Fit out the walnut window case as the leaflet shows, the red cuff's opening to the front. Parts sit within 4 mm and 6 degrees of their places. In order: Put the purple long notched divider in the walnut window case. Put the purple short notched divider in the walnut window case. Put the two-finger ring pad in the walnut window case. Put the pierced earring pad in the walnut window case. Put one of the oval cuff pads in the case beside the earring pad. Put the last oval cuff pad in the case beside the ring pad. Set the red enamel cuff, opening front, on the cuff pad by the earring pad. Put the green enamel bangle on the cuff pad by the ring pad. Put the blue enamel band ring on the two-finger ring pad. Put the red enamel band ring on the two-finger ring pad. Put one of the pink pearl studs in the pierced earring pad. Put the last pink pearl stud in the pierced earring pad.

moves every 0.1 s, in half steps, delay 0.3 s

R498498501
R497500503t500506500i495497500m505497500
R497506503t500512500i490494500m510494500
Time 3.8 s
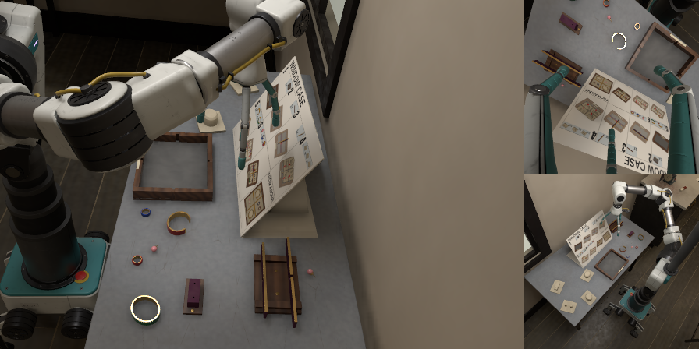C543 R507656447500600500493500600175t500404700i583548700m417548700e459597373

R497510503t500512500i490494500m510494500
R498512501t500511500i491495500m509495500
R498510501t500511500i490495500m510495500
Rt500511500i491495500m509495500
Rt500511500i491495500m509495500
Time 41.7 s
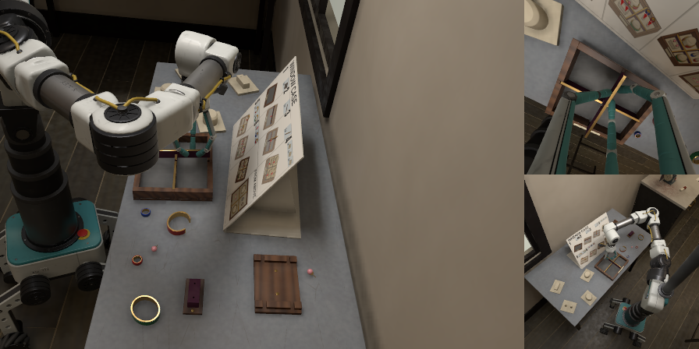C543 R478704486500600500508500400015t500494699i515509700m485509700e458624400

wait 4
R498502503498500503500
R498504503493502507500
R498510503
R499512502
R499516502
R497516501
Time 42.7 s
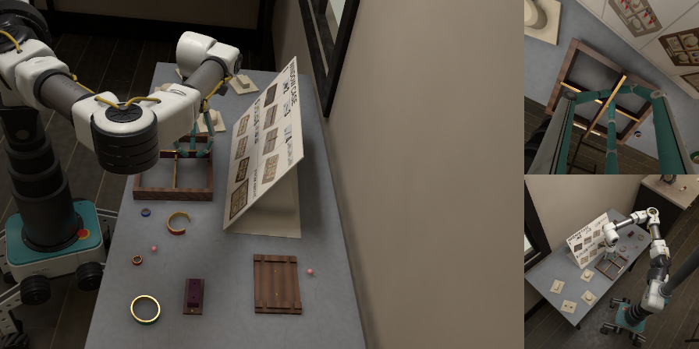C543 R478705486497600497508498400015t500494699i515509700m485509700e460624402

R497522501
R497526501
R496528502
R496524502
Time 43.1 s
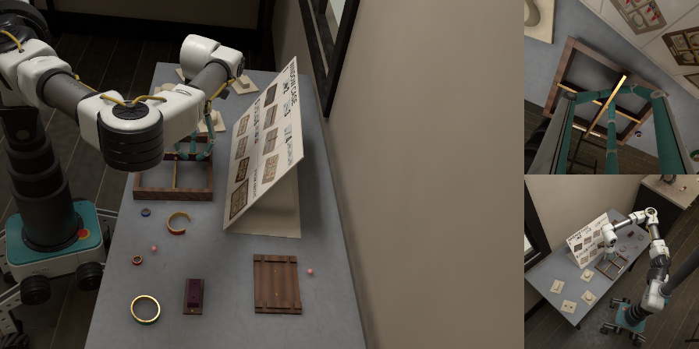C543 R478707486496600497507497400015t500494699i515509700m485509700e460625402

R498516503
hold
hold
R497498501
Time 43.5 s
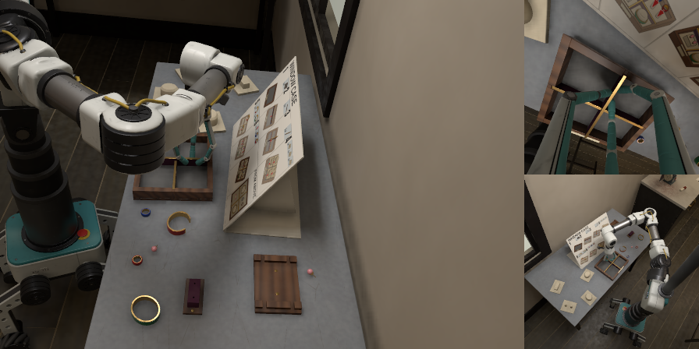C543 R478712486496600497507497400015t500494699i515509700m485509700e461627403

hold
hold
Rt500501500i500500499m500500499
Rt500501500i499500500m500500501
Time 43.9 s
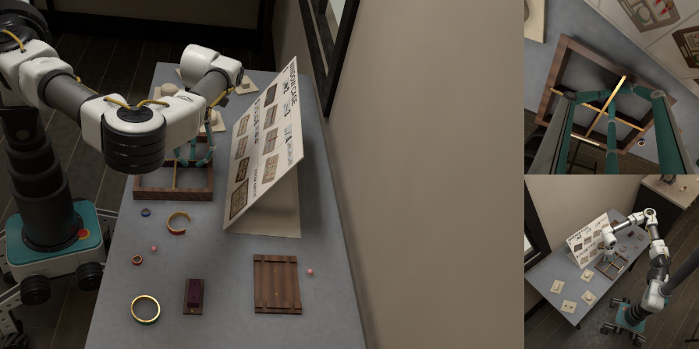C543 R478713486496600497507497400015t500494699i515509700m485509700e461627403

Rt500499500i501500500m499500500
Rt500498499i502500500m498500500
Rt500498500i503501500m497501500
Rt500498500i503501500m497501500
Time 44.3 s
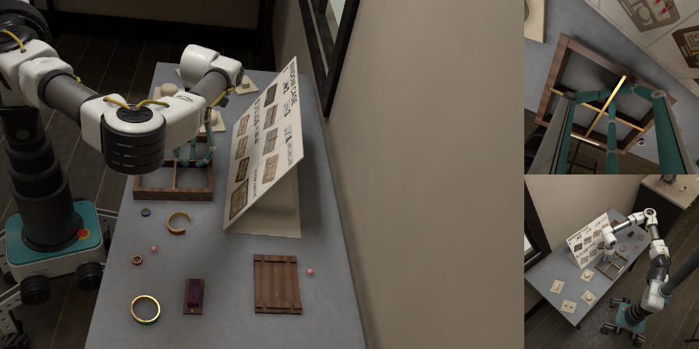C543 R478713486496600497507497400016t500493700i515510700m484510700e461627403

Rt500488500i507504500m493504500
Rt500482500i511506500m490506499
Rt500485500i508504500m493504499
Ri503501500m498501500
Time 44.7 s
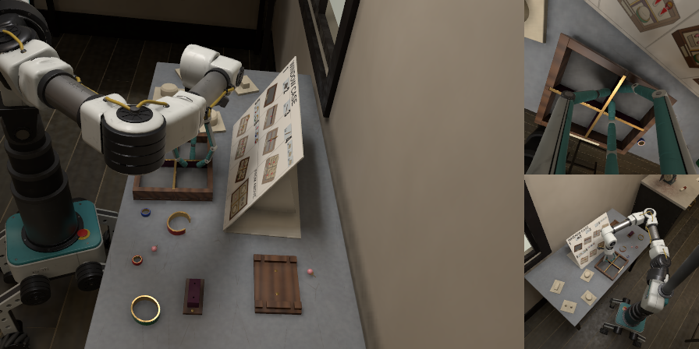C543 R478713486496600497507497400026t500488699i520512700m480512700e461627403

Rt500498500i498499500m502499500
Ri497498500m502498500
R499492502
R499480502m501499500
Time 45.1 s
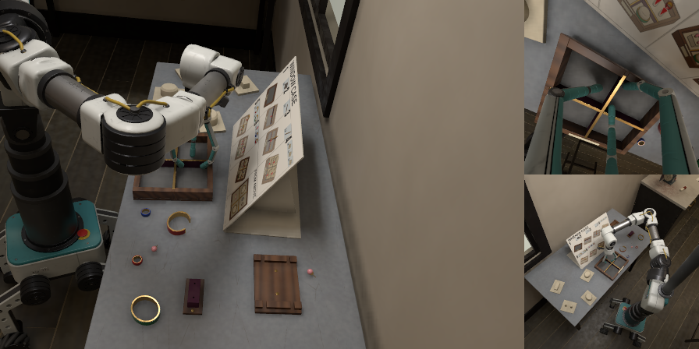C543 R478713486496600497507497400046t500473699i527515700m474515700e461627403

R498462511i499500500
R496442524
R493436551e526468536
R488442581500502500500
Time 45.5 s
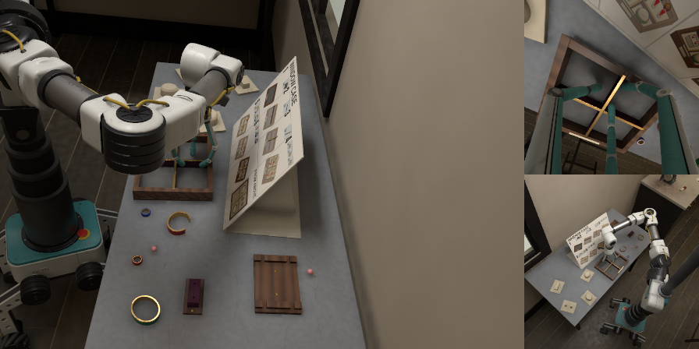C543 R478709486496600497507497400043t500472699i524514700m476514699e460626403

R485456607
R480470626500504500500
R477482638501504498500
R475490644501504498500e562478629
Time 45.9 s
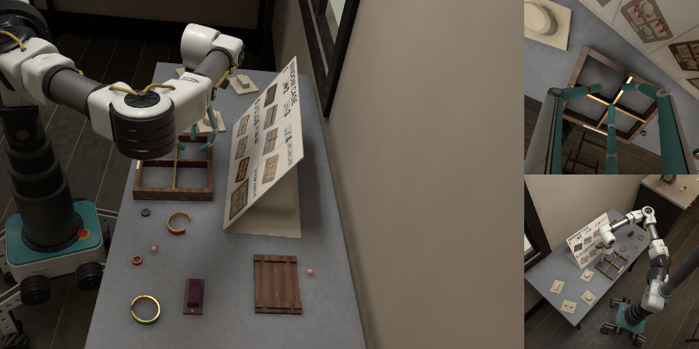C543 R477701496496600497507497400043t500472699i524514700m476514699e467621412

R473494647501504498500e553476638
R474496650501504498500
R474496650504504498500
R471498651504504498500
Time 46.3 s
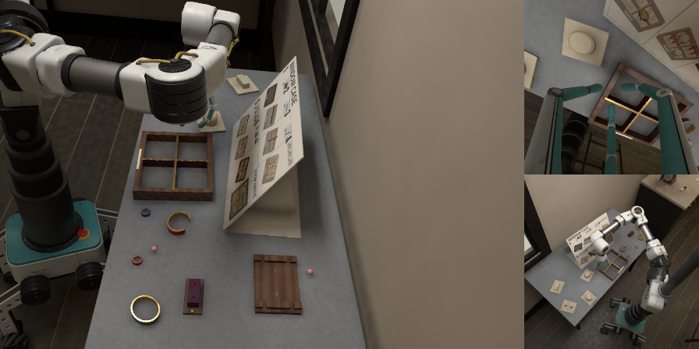C543 R474699519497600497504497400043t500472699i524514700m476514699e478616434

R475498651504504498500e518496641
R475498651504504498500e508494644
R475498651504504498500
R474498650504504498500
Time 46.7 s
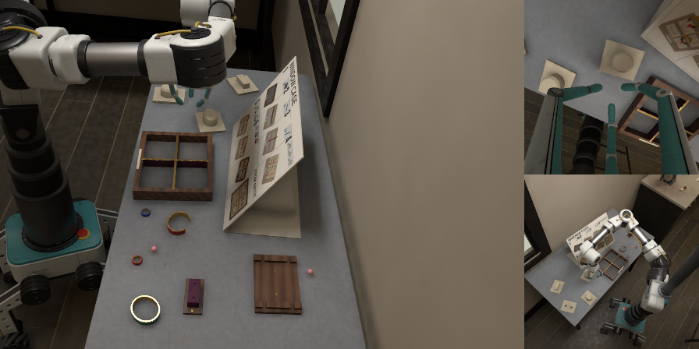C543 R470699543497600498502498400043t500472699i524514700m476514699e483614458

R474498650
R474498646502504497500
R476498639502504497500
R477498631
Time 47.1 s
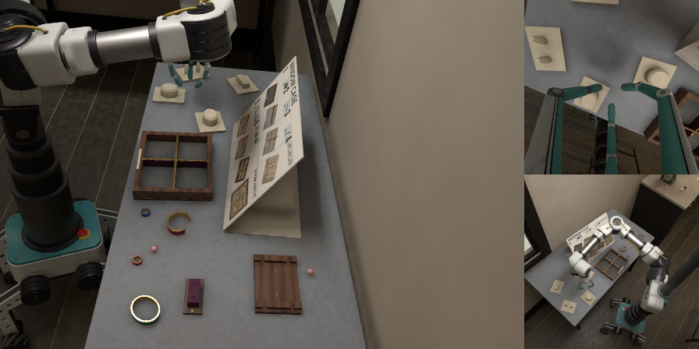C543 R467699568498600499500499400043t500472699i524514700m476514699e482614482

R479498620503504499500
R480500607
R484504590504504498500
R486510569502502497500
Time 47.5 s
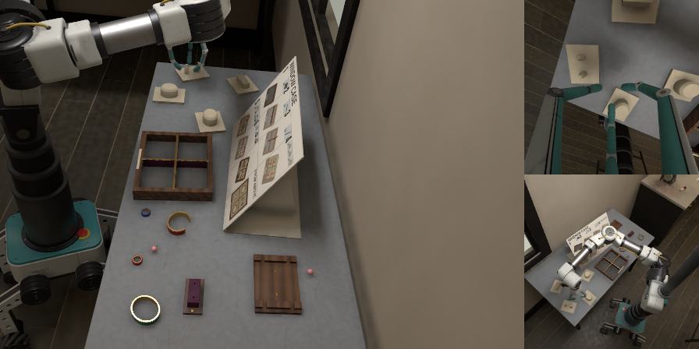C543 R463699590499600499498499400043t500472699i524514700m476514699e477616503

R490516548
R494522524
R496520509
hold
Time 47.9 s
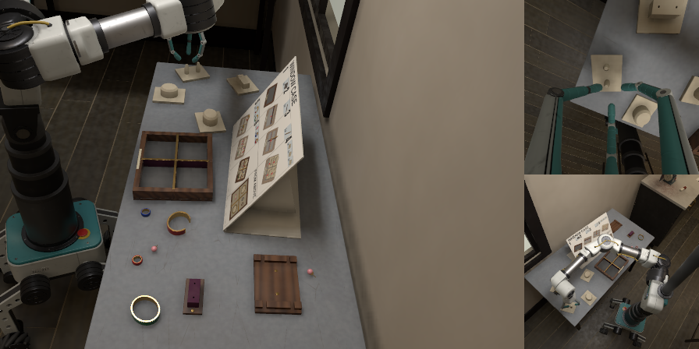C543 R461701603500600500496500400043t500472699i524514700m476514699e472618514

R497504501
hold
hold
hold
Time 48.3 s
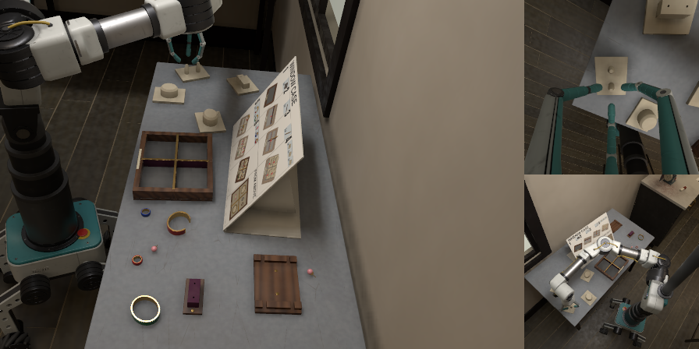C543 R461703604500600500496500400043t500472699i524514700m476514699e471620515

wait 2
R497506501t500505500i495497500m504498500
R497514501
R496526502t500505500i495497500m504498500
R498534503t500504500i496498500m504498500
R498538503t500503499i496497499m504498499
R497536501t500506498i492495497m508495497
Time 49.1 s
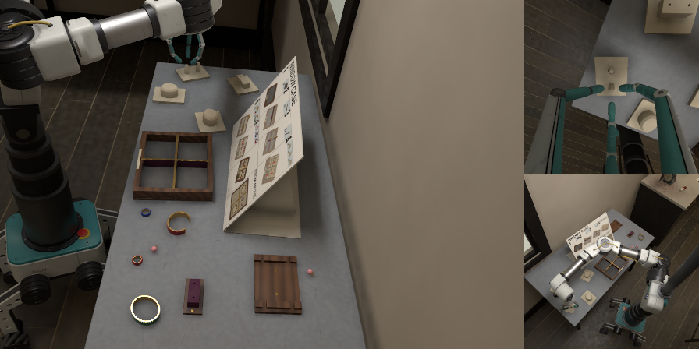C543 R461705604500600500496500400033t500478699i519511700m480512699e471621516

R497530501t500501500i499499500m501499500
R497524501t500503500i496498499m504498499
R497516501t500498502i504503502m497502502
Rt500498501
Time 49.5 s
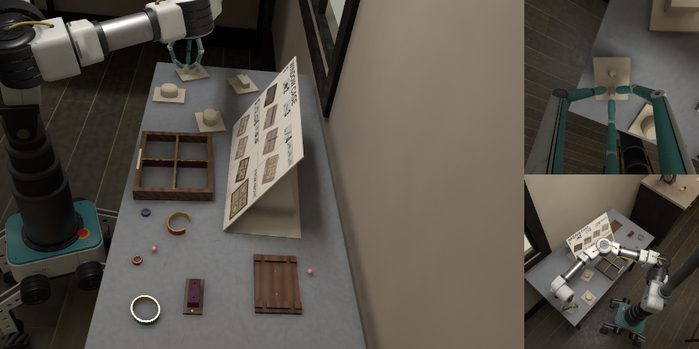C543 R461711604500600500496500400019t500483698i513507698m486508698e471624516

Ri504502501
hold
hold
Rt500503500i497499500m503498500
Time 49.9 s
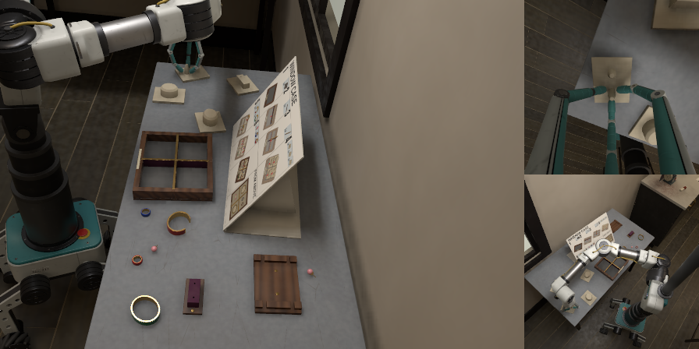C543 R461714604500600500496500400026t500481700i517509699m483510700e471625516

Rt500505500i496498500m504497500
Rt500505500i496498500m505497500
Rt500505500i496497500m505498500
Rt500505500i496498500m505498500
Rt500506500i496498500m505497500
Rt500503498i496497498m505497498
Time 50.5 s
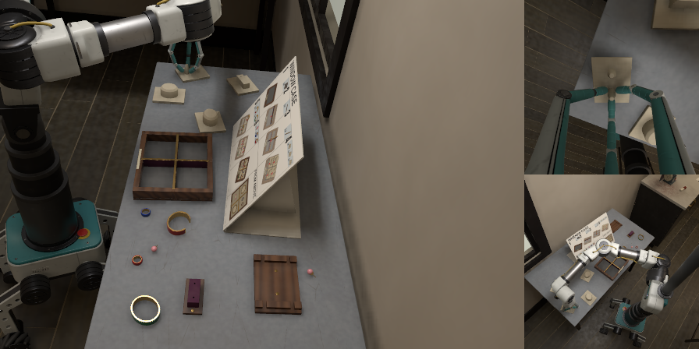C543 R461714604500600500496500400016t500486700i513508699m488507700e472625516

Rt500506497i491495496m509495496
R497498501
R497488501i492496497m507495497
R498472499
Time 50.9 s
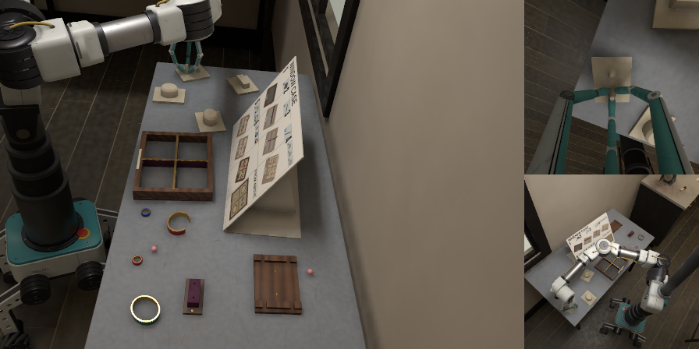C543 R461713604500600500496500400012t500488699i511506699m490506700e472625516

R498448492500498500500e502468489
R500430478500494500500
R504424450500488500500
R509428424500482500500
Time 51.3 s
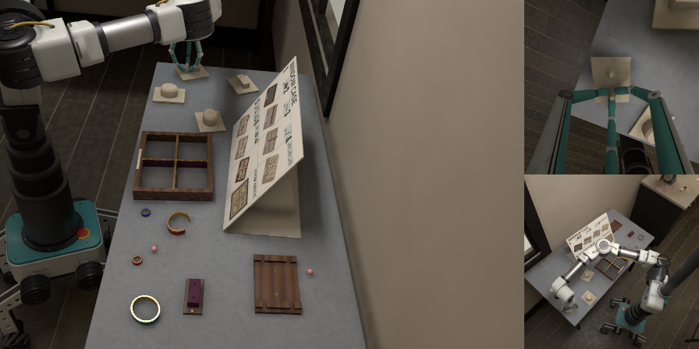C543 R461711604500600500496500400011t500488699i511506699m490506700e472623516

R513444396500476500500
R514460380499470502500
R516476367499466502500
R517486358497464501500
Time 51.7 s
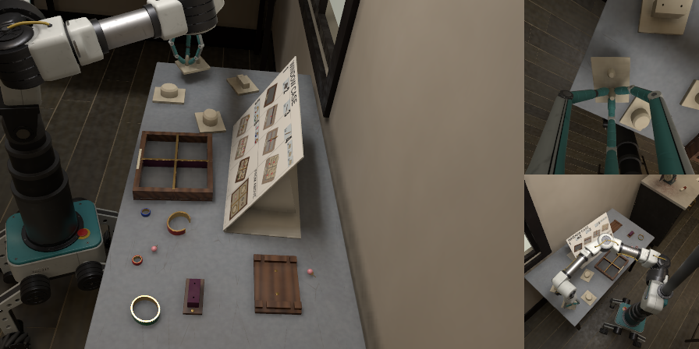C543 R462700596500600500503500400011t500488699i511506699m490506700e476616505

R517494353498464499500
R518496352498464499500e520500356
R517498353499464502500e511498352
R518498352497464501500e502502351
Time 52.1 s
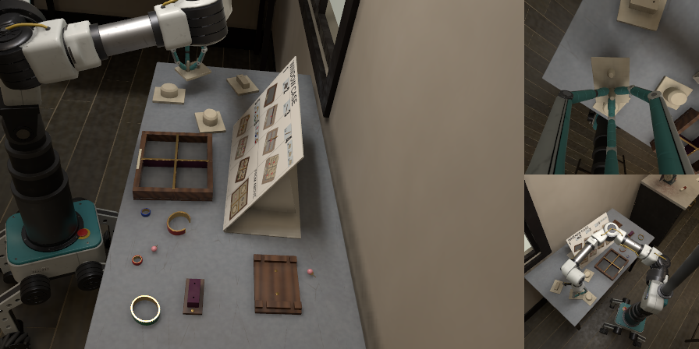C543 R465696574500600501522501402011t500488699i511506699m490506700e482614483

R517498351497464501500e493508350
R517498351497464501500e485518344
R515498352499464502500e474518347
R517498353499464502500m508496497
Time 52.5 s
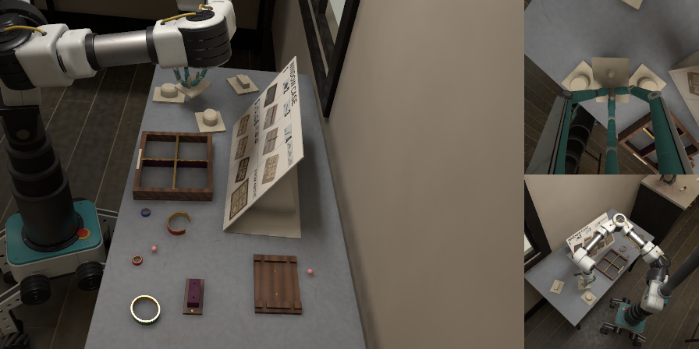C543 R469696550500600501541501409011t500488699i511506699m490506700e483614459

R517498353498464499500
R518498352498464499500t500503499i495497498m505498498
R518496352498464499500
R517498353498464499500e417528353
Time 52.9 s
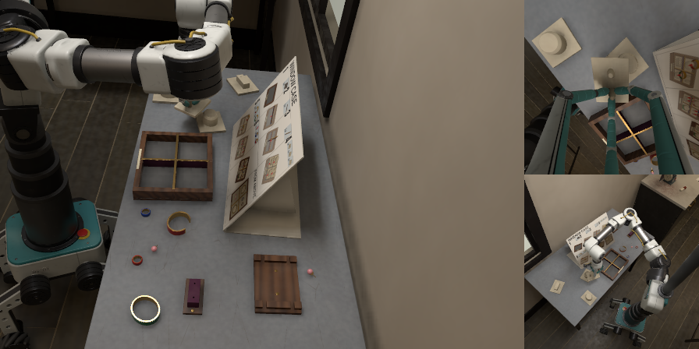C543 R472696522500600501561501421011t500488699i511506699m490506699e478617434

R516498355497464501500m505497498
R514498361497464501500
R514500368497466501500
R514502380500470500500
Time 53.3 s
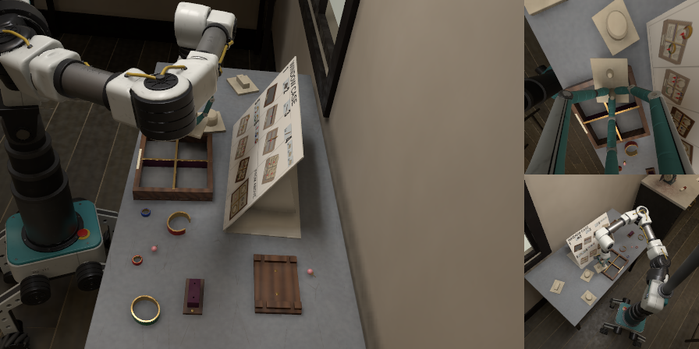C543 R475696501500600501574500433011t500488699i511506699m490506699e465621410

R514504392500474500500
R511508407498476499500
R508514426497482501500
R504522450497486501500
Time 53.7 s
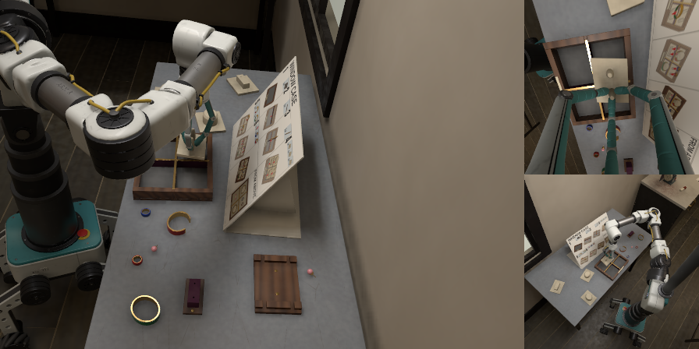C543 R478697478500600501586501449011t500488699i511506699m490506699e450627393

R501526472
R499526487
R498518496
R497508501
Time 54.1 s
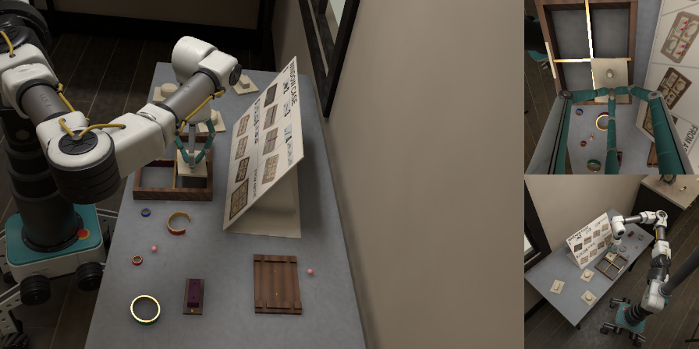C543 R480699468499600500590501456011t500488699i511506699m490506699e443631387

hold
hold
hold
hold
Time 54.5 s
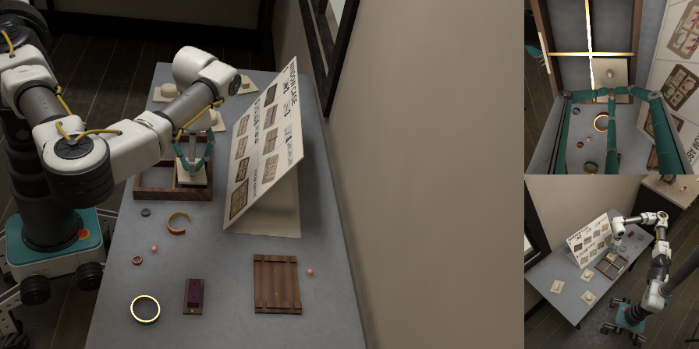C543 R480703467499600500590501457011t500488699i511506699m490506699e442631387

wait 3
R496500499506504499500
R495504497509508497500
R495508497509508497500
R497510498
R497514501503502499500i494498498m504496498
